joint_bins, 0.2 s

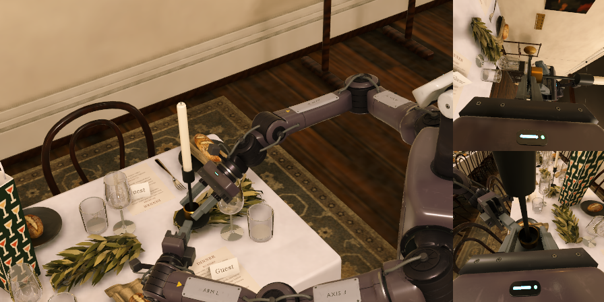R joints 75 51 -79 99 -30 -6 -98, 651 -75 274, 61 62 -50, 71 -70 0, 48. L joints 69 13 -68 32 -54 62 -67, 650 -36 247, -2 -100 -1, 0 -1 100, 6. Torso joints 712. Camera 167 1228 1540, 22 -75 -62, -97 -24 -5

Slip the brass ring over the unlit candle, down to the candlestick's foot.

128 128 128 128 128 128 128 137 128 128 128 128 128 128 128 1 128
